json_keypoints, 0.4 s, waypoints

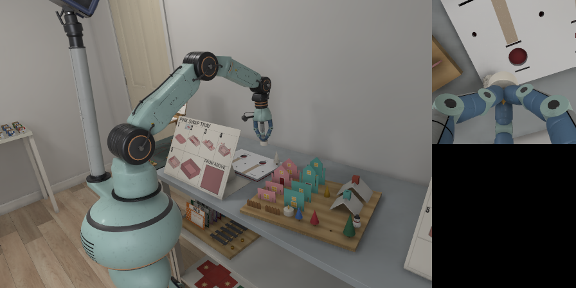R 630 -2 159, 1 -1 -100, 78 62 0, 2, tips 0 -9 147, 7 4 147, -9 5 147. Base. Camera -400 -899 701, 59 72 -38, 74 -66 -10
{"arm": {"points": [629.7, -0.9, 278.9, 622.0, -8.9, 158.9, 638.9, 4.5, 158.9], "thumb": [0.0, -8.8, 146.6], "index": [6.8, 3.6, 146.7], "middle": [-8.5, 4.9, 146.8]}, "base": [0.0, 0.0, 0.000]}

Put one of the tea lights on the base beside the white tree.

{"arm": {"points": [640.4, 23.5, 215.3, 633.8, 16.4, 95.2, 649.5, 28.9, 95.3], "thumb": [0.0, -1.0, 142.5], "index": [-3.5, -2.1, 140.2], "middle": [2.2, -1.0, 140.3]}, "base": [0.0, 0.1, 0.000]}
